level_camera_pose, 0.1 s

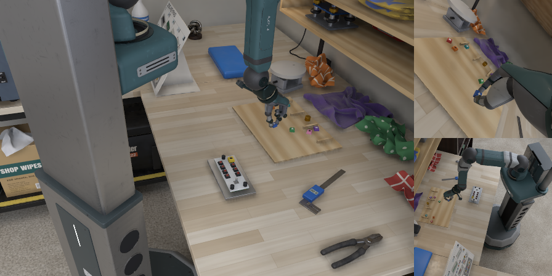R 241 692 1036, 1 100 0, 86 0 52, 3, tips 15 34 124, 16 60 125, 6 44 67. Base. Camera 761, 1 59 81, 100 -2 0
R560673509501600500586500552003t500500500i500500500m500500500 B500500500

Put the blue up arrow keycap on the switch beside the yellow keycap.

R551673498501600500588500548000t501510496i501490497m500500497
